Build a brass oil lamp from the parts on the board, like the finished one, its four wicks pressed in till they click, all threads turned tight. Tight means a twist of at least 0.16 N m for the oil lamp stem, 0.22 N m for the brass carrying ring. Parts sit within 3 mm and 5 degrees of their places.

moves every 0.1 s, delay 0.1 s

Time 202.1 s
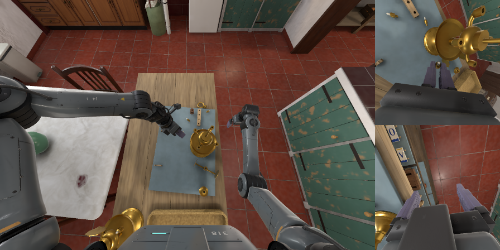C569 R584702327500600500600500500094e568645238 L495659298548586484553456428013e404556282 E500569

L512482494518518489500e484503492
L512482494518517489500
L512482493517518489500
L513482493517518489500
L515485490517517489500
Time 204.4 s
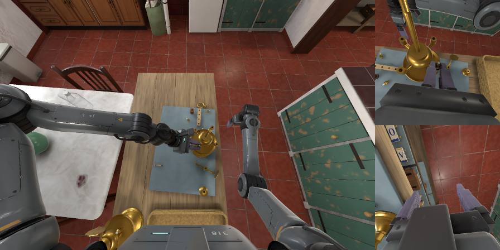C569 R584702327500600500600500500094e568645238 L514650280570571494492500400013e401560281 E500569

L500501500501500501500
hold
L500501500500500500500
hold
L501504500
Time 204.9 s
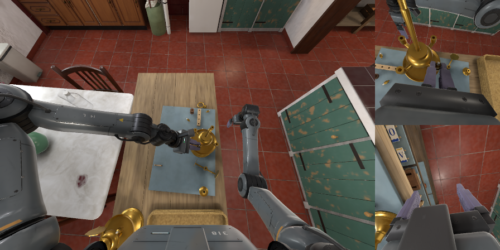C569 R584702327500600500600500500094e568645238 L514650280570571494492500400013e401561281 E500569

L502506501
L502508501
L502508501
L502506501
hold
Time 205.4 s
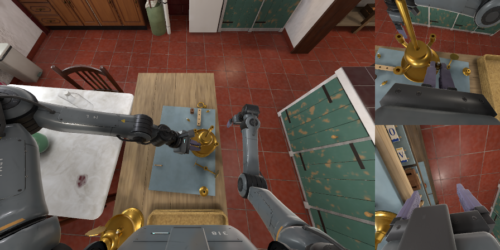C569 R584702327500600500600500500094e568645238 L515652280571570494491500400013e401563282 E500569

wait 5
L501503501500499501515
L500501501
L500500500
L500500500501500501500
hold
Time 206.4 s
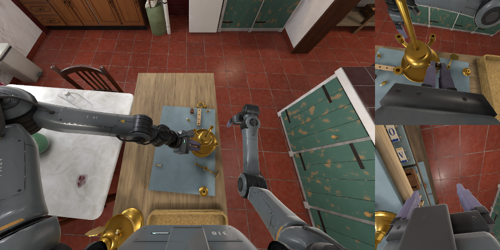C569 R584702327500600500600500500094e568645238 L514652280571571494492500400013e401563281 E500569

L500500500
hold
hold
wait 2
R513496507500500500460 L493492500
R527492516500500500460 L486483501
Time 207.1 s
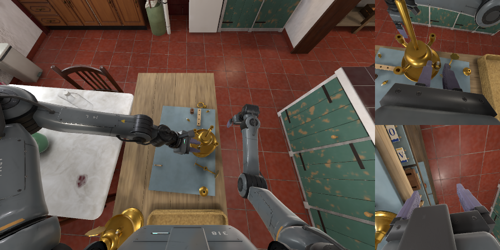C569 R584702327500600500600500500094e568645238 L514652280570571494491500400028e401562282 E500569

R540487524500500500460 L481476503e481478487
R543484529501499499460 L479475502e478479484
R531478538504493497462 L483480502e482484486
R511475545507487495500 L489486501e488491490
R489474548510482492500 L494493501
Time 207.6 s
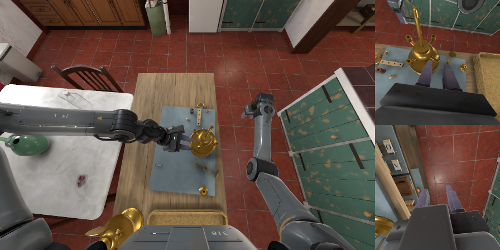C569 R602693343503600504600497508037e577636252 L505641281570571495492501400028e391554275 E500569

R473474546512480491500 L498498500
R464474543512478491500
R461473542512478491500
R459473540512478491500
R456473537511478491500
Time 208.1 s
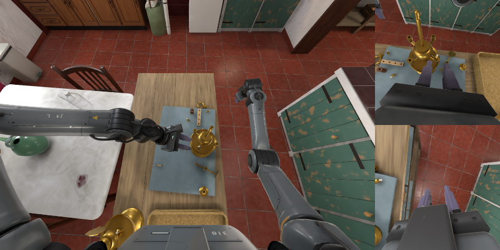C569 R586678368513595528587476542035e576629261 L504640281570571494492500400028e390553273 E500569

R454474533511478491500
R452473531511478491500
R450473527511477491500
R449474525511477491500
R447475521511477491500
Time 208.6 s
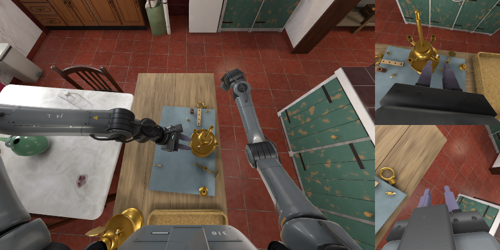C569 R560664385512584553557451566035e573624268 L504640281570571494492500400028e390553273 E500569

R445476518510477491500
R444478513510477490500
R443479510510476490500
R443482505509476490500
R444484502509476490500
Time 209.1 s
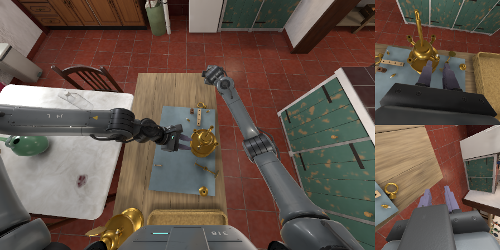C569 R529651393499571570514431571035e569619273 L504640281570571494492500400028e390553273 E500569

R445487498509476490500
R446491494508476489500
R447494490508477489500
R448497487508476489500
R451501484507476488500
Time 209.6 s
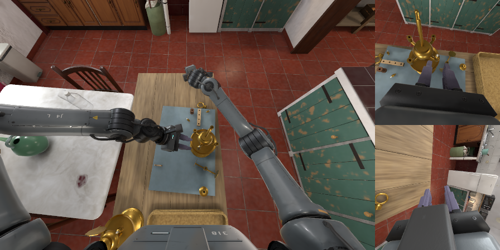C569 R499646390479562576469422555035e564615276 L504640281570571494492500400028e390553273 E500569

R455503482506476488500
R458508479505476488500
R462511477505477488500
R467515475505477487500
R471519473504476487500
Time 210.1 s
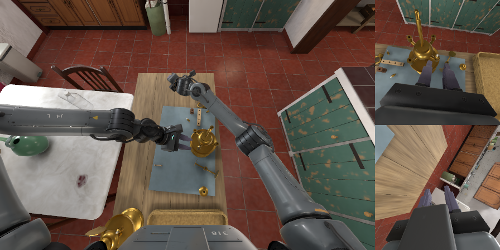C569 R475650378461561569433430524035e561612278 L504640281570571494492500400028e390553273 E500569

R477522472503476486500
R483524472503477486500
R490527471502477485500
R496531471501478484500e499499501
R504532472500478484500e500499501
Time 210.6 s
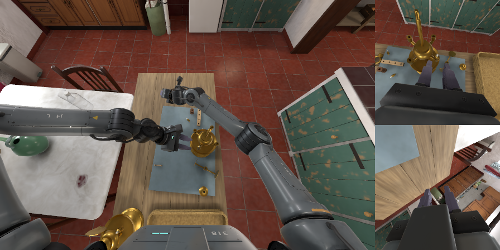C569 R466663363452570553414451485035e560610279 L504640281570571494492500400028e390553273 E500569

R510533472499478484500
R520534475499479483500
R528534477498480482500
R537533479496480481500
R544531481495481480500
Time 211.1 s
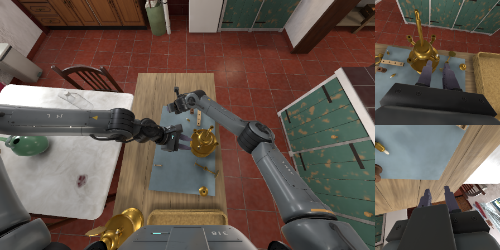C569 R476682349460585533416479451035e561608280 L504640281570571494492500400028e390553273 E500569

R550527485495483481500
R550522488495486482500 L500500500
R540516492496490486500
R527510495497493491500
R514504497
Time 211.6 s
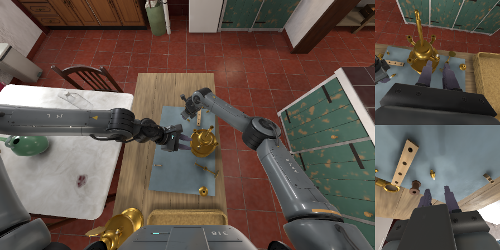C569 R500694342481597517428499430035e564604282 L504640281570571494492500400028e390553273 E500569

R504501499500499498500
hold
R498500500500500500500
hold
hold
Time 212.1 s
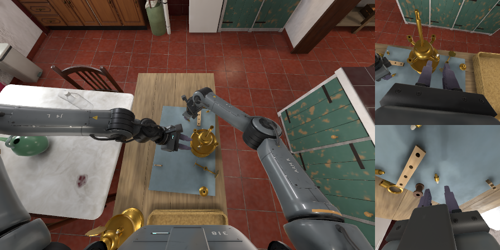C569 R502695342484597517430500429035e565604282 L504640281570571494492500400028e390553273 E500569

hold
R499511501
R499522502
R498525501500501500500
R497522501
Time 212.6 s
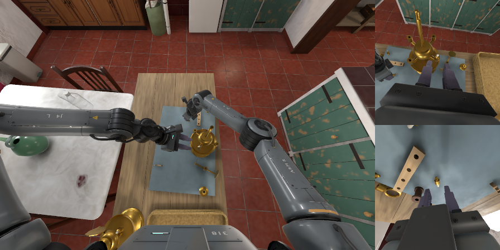C569 R501701342484597516429500429035e562605282 L504640281570571494492500400028e390553273 E500569

R498519502
R499516502
hold
R500502500
hold
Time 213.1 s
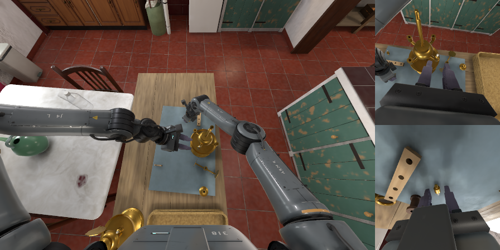C569 R501708343484597517429500430035e554608280 L504640281570571494492500400028e390553273 E500569

R500500500500500500465
hold
hold
R500501500
hold
hold
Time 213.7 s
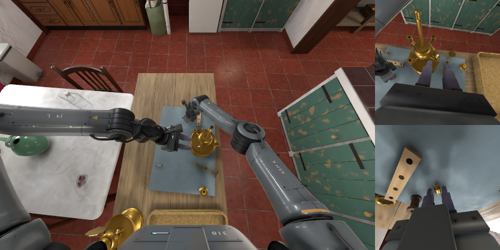C569 R501709343484597517429500430016e554608280 L504640281570571494492500400028e390553273 E500569

hold
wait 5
R500485500
R501470499500499502500
R508464496501495508500
R514465490502491515500
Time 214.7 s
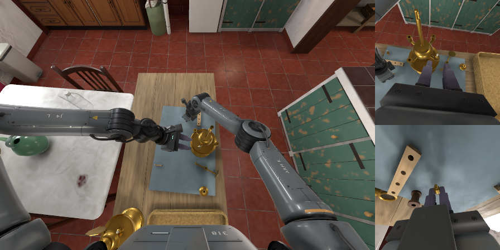C569 R501702343483597517429500429014e560606281 L504640281570571494492500400028e390553273 E500569

R519468484503489520500
R521470482503487523500
R522471481504485525500
R522471481504485525500
R523470480504485525500
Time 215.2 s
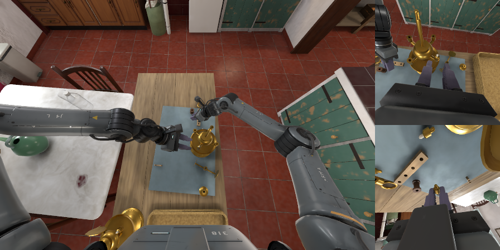C569 R511685335446583515449482416014e597606273 L504640281570571494492500400028e390553273 E500569

R523470480504485525500
R524470480504486526500
R524469480504486526500
R525469480504485525500
R526469480504485525500
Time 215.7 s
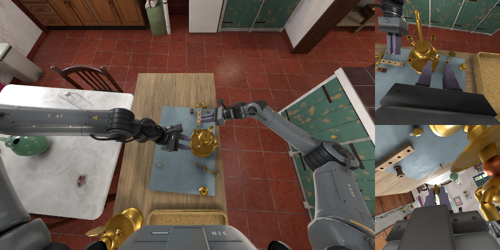C569 R523668324413549501484474405014e617604260 L504640281570571494492500400028e390553273 E500569

R526469479504485525500
R527469478504485525500
R527468479504485525500
R527469478504486525500
R522472470503486525500e503487505
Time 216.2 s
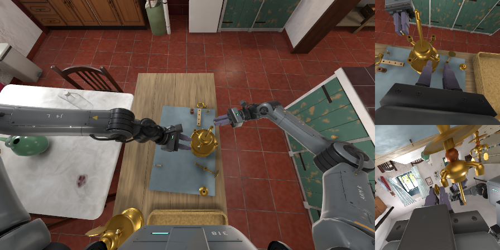C569 R538651312403507477522483404014e620600260 L504640281570571494492500400028e390553273 E500569

R514478460503486523500e509492495
R499491452503490517500e512503484
R484502451502494510500
R481506462
R486506477
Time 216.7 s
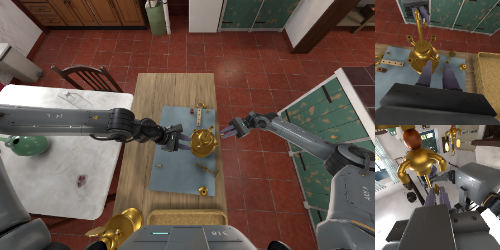C569 R541642290413477458544499410014e624598256 L504640281570571494491500400028e390553273 E500569

R493504490500500500500
hold
hold
hold
hold
hold
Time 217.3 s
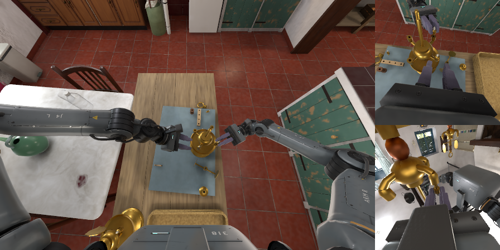C569 R537644284413476457544500410014e625599253 L504640281570571494492500400028e390553273 E500569

hold
R500501500
R500503500
R500505500
R500505500
R500505500
R500505500
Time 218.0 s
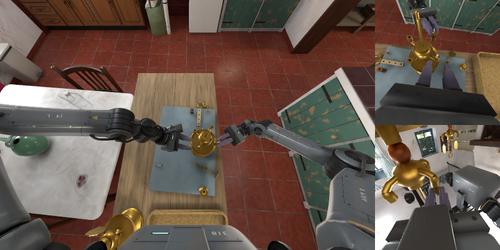C569 R537646284413476457544500410014e624600254 L504640281570571494492500400028e390553273 E500569

hold
hold
hold
R500504500
R500507501
R501508501
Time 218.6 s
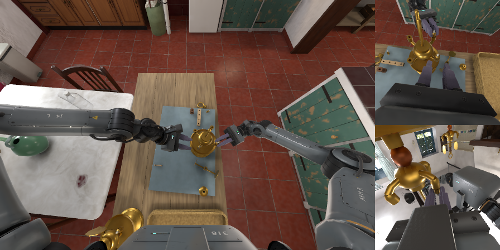C569 R537648284413475457544500410014e624601255 L504640281570571494492500400028e390553273 E500569

R501509500
hold
R500506500
hold
hold
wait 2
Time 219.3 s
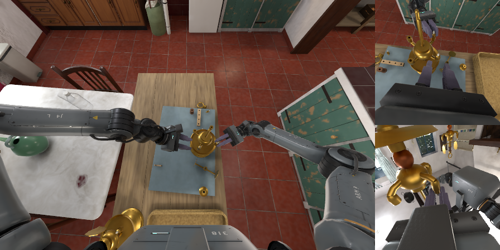C569 R537649284414474457545501411014e622602255 L504640281570571494492500400028e390553273 E500569

hold
R500503500500501498515
R500501500
hold
hold
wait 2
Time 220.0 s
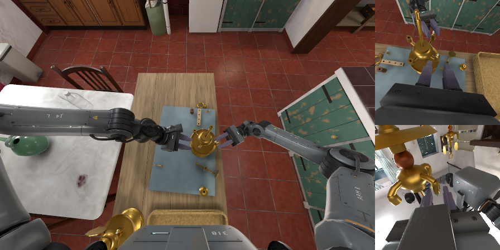C569 R537649284413475457544500410029e623601255 L504639281570571494492500400028e390553273 E500569

hold
hold
R511501506
R523502512
R535500516500501499500
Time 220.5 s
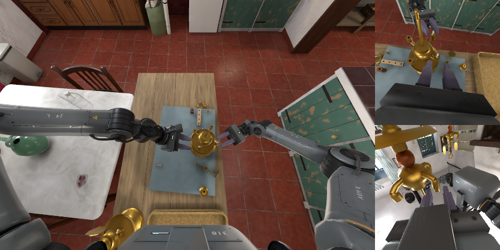C569 R540649286413476457544500410029e623601255 L504639281570571494492500400028e390553273 E500569

R542495516500504500500
R544484512500508500500
R542474506500511500500
R539470504500512500500
R534473503500511500500
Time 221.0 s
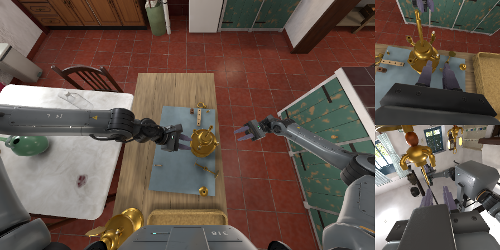C569 R563641292408476469532500405029e631595248 L504639281570571494492500400028e390553273 E500569

R525480503500508500500
R516487502500505501500
R507493501500503501500
R502498500
hold
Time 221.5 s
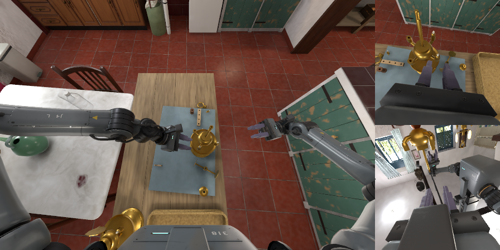C569 R573633293405476480520500402029e638591236 L504639281570571494492500400028e390553273 E500569

hold
hold
B500500505
B501500513
B501500523
B502500532
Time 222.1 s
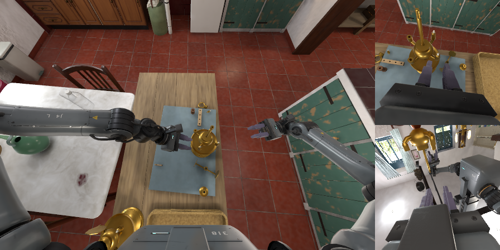C569 R573633293405476480520500402029e638591236 L504640281570571494492500400028e390553273 E500569

B502500540
B503500548
B503500555
B504500562
B504500567
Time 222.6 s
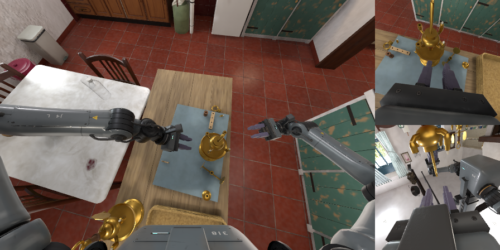C569 R573633294405476480521500402029e638591236 L504639281570571494492500400028e390553273 E500569

B504499572
B504499576
B504500578
B505500579
B505500580
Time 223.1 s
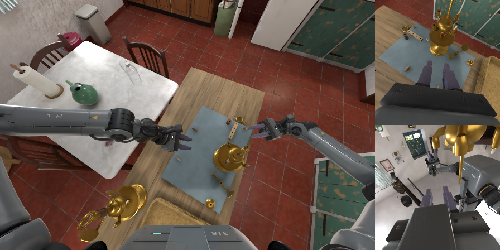C569 R573633294405476480521500402029e638591236 L504639281570571494492500400028e390553273 E500569

B505500580
B504500578
B504500575
B504500571
B504499566
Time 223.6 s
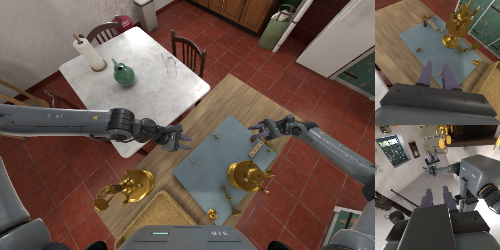C569 R572633294405476480521500402029e638591236 L504640281570571494492500400028e390553273 E500569

B503499560
B503500554
B503500546
B502500538
B502500529
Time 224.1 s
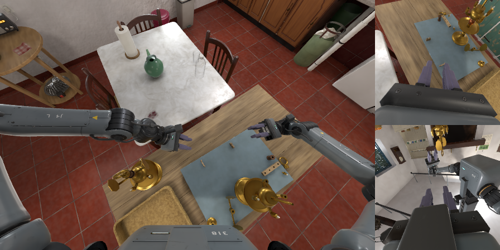C569 R572633294405476480521500402029e638591236 L503640281570571494492500400028e390553273 E500569

B501500520
B501500511
hold
hold
hold
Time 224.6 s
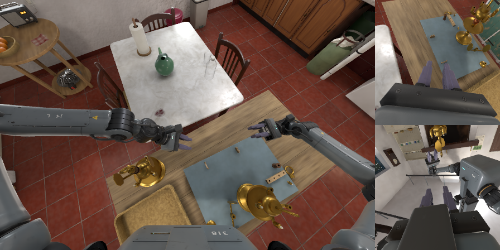C569 R572633293405476480521500402029e638591236 L504640281570571494492500400028e390553273 E500569

hold
hold
R511508493499503496506
R522517484498506492500
R533524476498508489500
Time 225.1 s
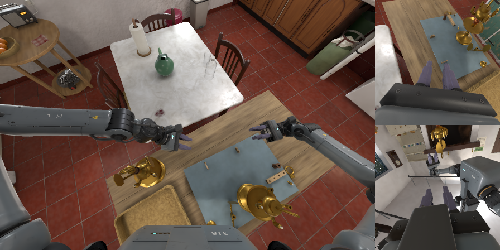C569 R576636291404480483517498402029e639590234 L504639281570571494492500400028e390553273 E500569

R539529472498509486500
R542531471497510485500
R543532470497511485500
R543532470497511485500
R544532470497510484500
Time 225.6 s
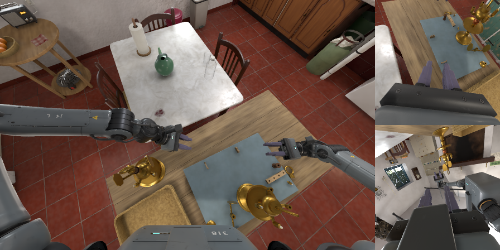C569 R598652276400505502497491400035e646580220 L504639281570571494492500400028e390553273 E500569

R544532471497510484500
R544532470497511485500
R544532470497511485500
R545531470497510485500
R545531471497510485500
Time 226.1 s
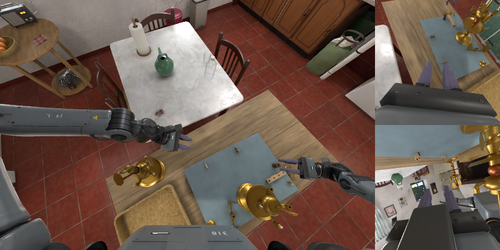C569 R622669260408534520475489404035e647573210 L504640281570571494492500400028e390553273 E500569

R545531470498511485500
R545531469498511485500
R545531470497511485500
R544530471497510485500
R540528473498509486500
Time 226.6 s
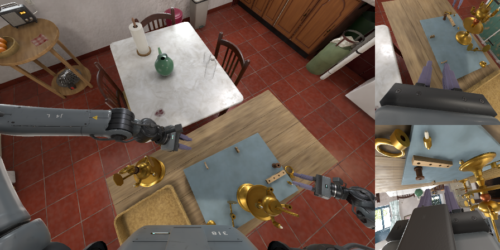C569 R647686243427560534454494412035e647580207 L504639281570571494492500400028e390553273 E500569

R531522479499507489500
R521515486499505493500
R511507494500503496500
R504502498
hold
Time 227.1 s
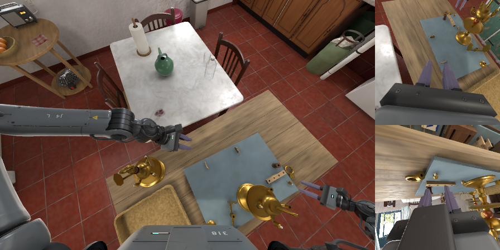C569 R660694234441570539445500417035e644590203 L504640281570571494492500400028e390553273 E500569

hold
hold
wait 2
R496510503
R493519505
R491522506
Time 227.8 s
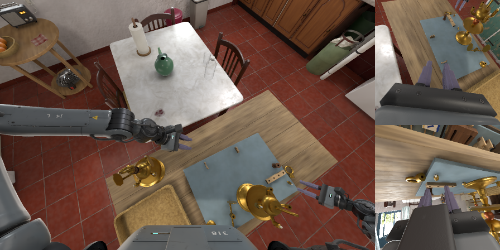C569 R659697235441570539445500417035e644591203 L504640281570571494492500400028e390553273 E500569

R492520504
R494517504
R496514503
R498508502
hold
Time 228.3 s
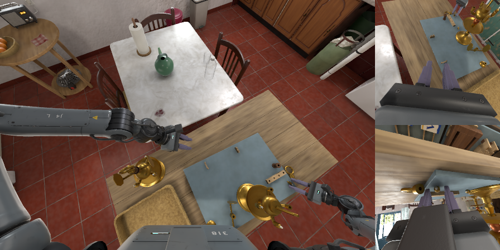C569 R655707238441570539445500416035e641599204 L504640281570571494492500400028e390553273 E500569

hold
R500500500499500500465
hold
hold
hold
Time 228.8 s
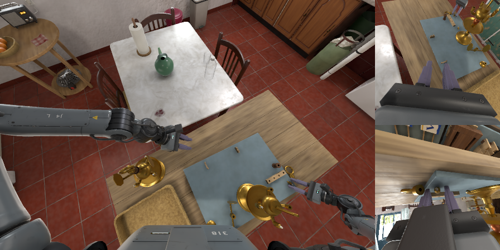C569 R655707238441570539445500416031e641599204 L504640281570571494492500400028e390553273 E500569

hold
hold
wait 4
R500486500
R499471501499501501500
R498467502495505500500
